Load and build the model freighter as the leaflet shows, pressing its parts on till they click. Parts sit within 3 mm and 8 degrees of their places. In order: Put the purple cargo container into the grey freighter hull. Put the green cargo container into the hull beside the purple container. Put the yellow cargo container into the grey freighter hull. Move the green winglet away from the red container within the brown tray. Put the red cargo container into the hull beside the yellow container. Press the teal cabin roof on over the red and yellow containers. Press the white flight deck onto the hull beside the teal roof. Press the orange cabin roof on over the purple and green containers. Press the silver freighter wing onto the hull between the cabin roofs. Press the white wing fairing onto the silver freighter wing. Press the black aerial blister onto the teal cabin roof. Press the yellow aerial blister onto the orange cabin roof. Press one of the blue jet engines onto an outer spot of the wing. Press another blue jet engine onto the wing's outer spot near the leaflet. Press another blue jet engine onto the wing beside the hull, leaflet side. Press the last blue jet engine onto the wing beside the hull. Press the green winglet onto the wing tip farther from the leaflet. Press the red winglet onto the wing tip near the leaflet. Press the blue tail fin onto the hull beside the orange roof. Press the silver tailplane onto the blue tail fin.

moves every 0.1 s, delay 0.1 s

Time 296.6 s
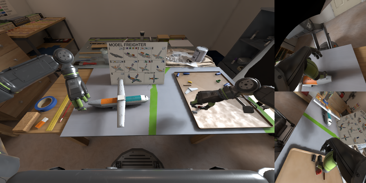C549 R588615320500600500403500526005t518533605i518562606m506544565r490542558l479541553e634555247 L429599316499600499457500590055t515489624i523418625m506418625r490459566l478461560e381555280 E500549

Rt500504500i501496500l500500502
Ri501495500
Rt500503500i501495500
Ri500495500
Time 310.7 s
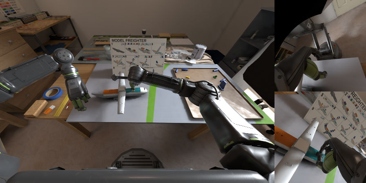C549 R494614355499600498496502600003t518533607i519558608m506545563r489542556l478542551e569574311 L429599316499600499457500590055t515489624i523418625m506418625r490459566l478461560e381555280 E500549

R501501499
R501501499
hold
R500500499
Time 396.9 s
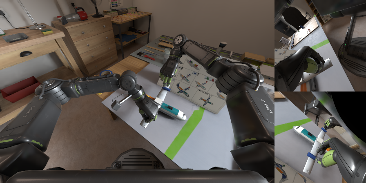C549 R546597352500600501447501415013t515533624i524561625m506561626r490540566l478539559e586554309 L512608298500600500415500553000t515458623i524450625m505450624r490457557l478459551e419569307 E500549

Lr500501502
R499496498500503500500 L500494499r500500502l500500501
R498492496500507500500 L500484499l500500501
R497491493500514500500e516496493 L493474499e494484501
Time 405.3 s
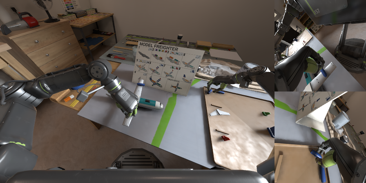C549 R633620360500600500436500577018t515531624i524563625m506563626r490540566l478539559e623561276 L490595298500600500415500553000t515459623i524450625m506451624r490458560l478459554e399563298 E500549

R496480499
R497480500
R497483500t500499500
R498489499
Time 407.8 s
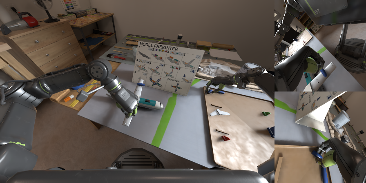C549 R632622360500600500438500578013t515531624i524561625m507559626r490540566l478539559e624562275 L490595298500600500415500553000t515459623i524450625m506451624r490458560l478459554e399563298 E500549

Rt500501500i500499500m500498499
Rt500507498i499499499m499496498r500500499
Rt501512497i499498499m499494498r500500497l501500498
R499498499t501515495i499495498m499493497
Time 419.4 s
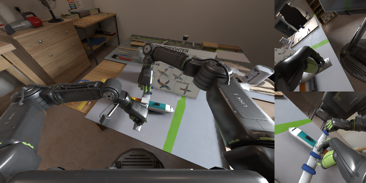C549 R516603344500600501478501402025t515527624i524566625m506567626r490540566l479539559e567553314 L502609295500600500403500525000t515459623i524450625m506451624r490458560l478459554e405569300 E500549

R499498499500502500500
R500499499
hold
Rt500505500i500496500m500495499
Rm500495499
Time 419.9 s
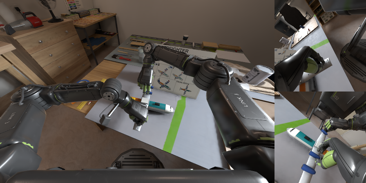C549 R515603344500600501475501403025t515527624i524566625m506567626r490540566l478539560e567553314 L502609295500600500403500525000t515459623i524450625m506451624r490458560l478459554e405569300 E500549

Ri500496500m500495500
Rt500504500i500496500m500496500
Rt500504500i500496500m500496500
Rt500504500i500496500m500495500
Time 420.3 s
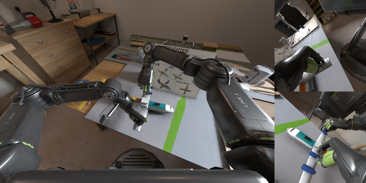C549 R515603344500600501475501403014t515532624i524561625m506561625r490540566l478539560e567553314 L502609295500600500403500525000t515459623i524450625m506451624r490458560l478459554e405569300 E500549

Rt500504500i500496500m500496500
Rt500504500i500496500m500496500
Rt500504500i500496500m500495500
Rt500504500i500496500
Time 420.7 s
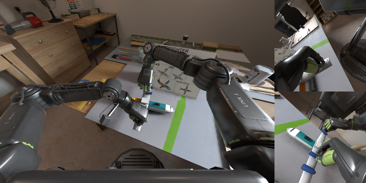C549 R515603344500600501475501403004t515537624i524556625m506556625r490540566l478539560e567553314 L502609295500600500403500525000t515459623i524450625m506451624r490458560l478459554e405569300 E500549

Rt500504500i500495500m500496500
Rt500501500i499500500m500499500
R501500499t500506498i499497499m500497499r500500499l501500499
R501502499t501512496i498494498m500494497r500500497l501500497 L500500499
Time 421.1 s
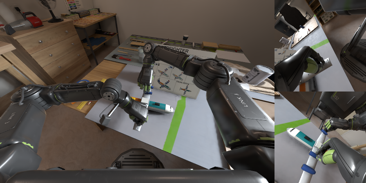C549 R515603344500600501475501403000t515541625i524552625m506551625r490540566l478539560e567553314 L502609295500600500403500525000t515459623i524450625m506451624r490458560l478459554e405569300 E500549

R500504499t502517494i498491497m499491496 L500501499
R500504499t501508497i499496498m499496498r500500497l501500497
R500504499t500502499i500498499m500499499r500500497l501500497 L500502499
R500506500m500499500r500500497 L500503500
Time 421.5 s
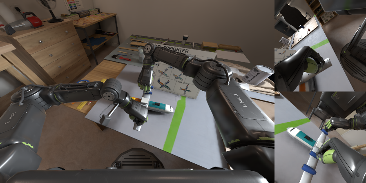C549 R515604344500600501475501403000t515543624i523551625m506549624r490540563l479539557e567553314 L502609295500600500403500525000t515459623i524450625m506451624r490458560l478459554e405569300 E500549

R500508500r500501498l500501499 L500504500t500494499i499502499m500502499
R501511500t501510497i499496499m500497500 L500505500t501488496i498505498m500505498
R501514501t501516494i498493497m500495498r500501499l500501499 L500506500t502484494i498507497m500507496r500500498l500500499
R501517501t501512496i499495498m500498500r500501498 L500508500i498508497r500499497l500499498
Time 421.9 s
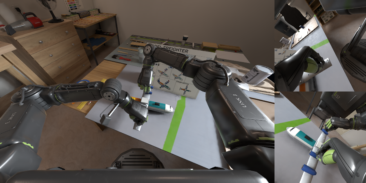C549 R515605344500600501475501403000t515541624i524551625m506547623r490540560l479540554e567554315 L502610295500600500403500525000t515458624i523450625m506451624r490458560l478459554e405570301 E500549

R501518500t500507498i499497499m500500501r500501499
Rr500501500l500500501 Lm499506497r500499498l500499498
R501515501r500500501 L499507500
R501509501r500500501e500500499 L500505500
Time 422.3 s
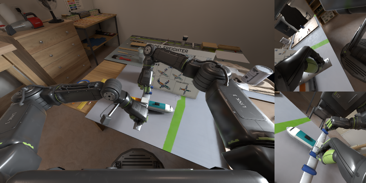C549 R515605345500600502475502403000t516541624i524551625m506547623r490541559l479540554e567555316 L503610296501600501403500525000t515458623i523451625m506452624r490457557l478458552e405570301 E500549

R501502501t500506498i499498499m500501501r500500501l500500501 L500501500
R501494501t500500499i500503500m500506502r500500502l501499502 L500496500r500500499
R501487500t499493500i501508500m500511502r499500503l500499504 L500493500
R500481498t499490500i501509500m500511501r499500503l500499504 Ll501500499
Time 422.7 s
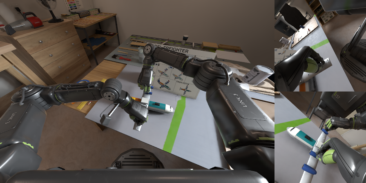C549 R515604344500600501475501403000t516542624i524552625m506550624r490541561l479540555e567553314 L502609295500600500403500525000t515457623i523451625m506452624r490457557l478458551e405569300 E500549

R500482497i500507501r500500502
R500487498i499503500r500500502 L500499498
R501493499
hold
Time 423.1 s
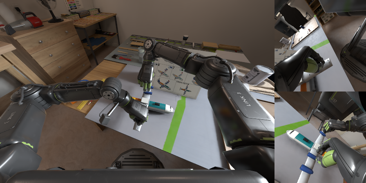C549 R515598344500600501475501403013t515533624i524561626m506561625r490541564l478539559e567550314 L502608295500600500403500525000t515457623i523451625m506452624r490457556l478458551e405569301 E500549

Rr500499501 Lt501489496i498506498m500504498r499499499l500499499
R500499499 Lt500498499i500501499m500499500r499499498
Lt500499499i500501499r500500501l500500501
Lt500499499r500501503l501502503
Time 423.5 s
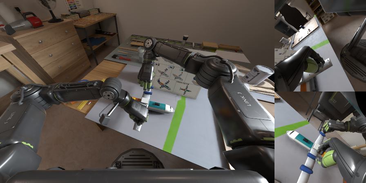C549 R515597344500600501475501403013t515532624i523561625m506561625r490540566l478539559e567550314 L502608294500600500403500525000t515458623i524450625m506451625r490457555l478457550e405569300 E500549

Lr500501504l501502503
Lr500501503l501501503
hold
R500494499t500502500i500499500m500499500 L500494499
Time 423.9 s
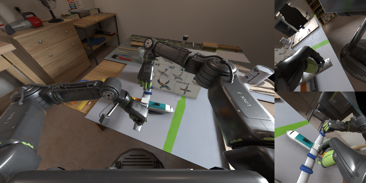C549 R515597344500600501475501403014t515532624i523561625m506561625r490540566l478539559e567550314 L502608294500600500403500525000t515458623i524450625m506450624r490458559l479459554e405569300 E500549

R500484499t501506498i500497499m500497498r500500498l501500499 L501484499r500500501
R507473500500504500500t500500501i501500500m500501500r500500501l501500500 L494474499e495483501
R519466500500511500500t500498501m500501501r500500501e522482494 L482468499
R533472501500520500500i500502501m500502501l500500501e539486489 L468473499
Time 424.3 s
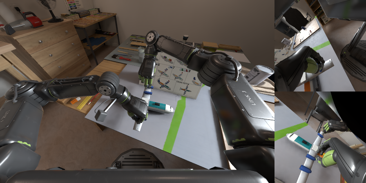C549 R518589344500600501471501404010t515534624i524560625m506560625r490540566l479539559e568547314 L500600294500600500403500525000t515458623i524450625m506450624r490458560l479459554e404565301 E500549

R546486502500529501500e554495483 L457486499
R554497502500534501500e562502475 L458497499
R557499502500536500500e560503470 L469500499
R557499502499536500500e553504468 L482500499
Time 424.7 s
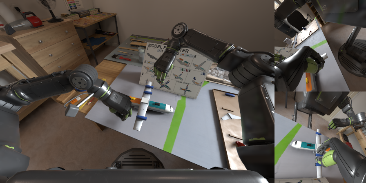C549 R538583345500600501432501427013t515533625i524561626m506561625r490540566l479539560e590543307 L483594294500600500403500525000t515458623i524450625m506450624r490458560l479459554e390560290 E500549

R556499502499535500500e547503465 L492500500
R556500502500535500500e543503462
R556499502500535500500e538503461 Lt500497500m501501500
R556499502500535500500e532501462
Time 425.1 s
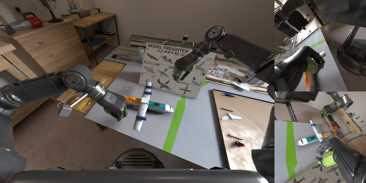C549 R563584347500600500404500473013t515533625i524561626m506561625r490540566l479539560e612545292 L480595295500600500403500525000t515458623i524450625m506450625r490458560l479459554e385561285 E500549

R555499502500535500500e528502461
R555498502501535500500e524502462 Lt500498499m499501499
R555499503501535499500
R555500503500535499500
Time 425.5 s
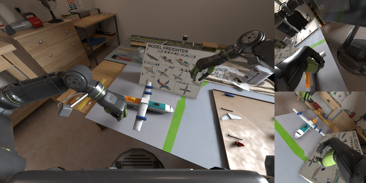C549 R587584348500600501404499527013t515533625i524561626m506561625r490540566l479539560e625546275 L480595295500600500403500525000t515458624i524449625m506450625r490458560l479459554e385560286 E500549

R554498503500536500500 Lm500501500
R555498502500536500500
R555498502500535499500
R554498502500535499500
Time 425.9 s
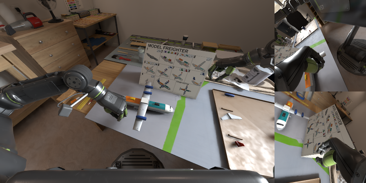C549 R612584350499600500432500573013t515533625i524561626m506561625r490540566l479539560e630547262 L480595295500600500403500525000t515458623i524449625m506450625r490458560l479459554e385560286 E500549

R554498502500535499500 L499499499
R555499502500535499500
R555499503500535499500
R553501503500535499500e500496499 Le499500500
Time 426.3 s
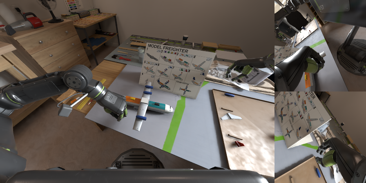C549 R637584351499600500479500598013t515533625i524561626m506561625r490540566l479539560e632548256 L480595295500600500403500525000t515458623i524449625m506450625r490458560l479459554e385560286 E500549

R551504503500534498500
R544512502500529498500
R532524501500521499500
R520531501500513499500
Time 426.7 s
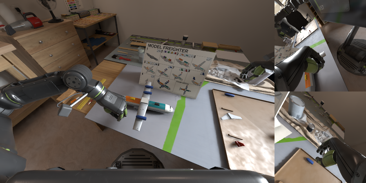C549 R658588353499600500526500597013t515533625i524561626m506561625r490540566l479539560e632547257 L480595295500600500403500525000t515458623i524449625m506450625r490458560l479459554e385560286 E500549

R509532500500507499500
R502530500
R499528499
R499525499
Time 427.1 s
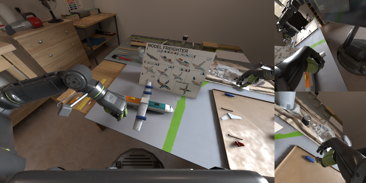C549 R662602353500600500535500594013t515533625i524561626m506561625r490540566l479539560e632550258 L480595295500600500403500525000t515458623i524449625m506450625r490458560l479459554e385560286 E500549

R499522499
R499515499
R499506499
hold
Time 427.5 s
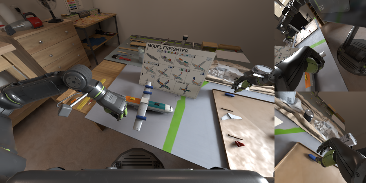C549 R662611353500600500535500594013t515533625i524561626m506561625r490540566l479539560e631552258 L479595295500600500403500525000t515458623i524449625m506450625r490458560l479459554e385560286 E500549

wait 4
R498498500
hold
R498497500 L498500500
hold
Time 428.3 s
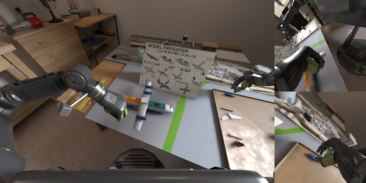C549 R662611353500600500534500594013t515533625i524561626m506561625r490540566l479539560e631552259 L480595295500600500403500525000t515458623i524449625m506450625r490458560l479459554e385560286 E500549

hold
L499499499
R499500500
R498505500500501500500
R497511500500502500500
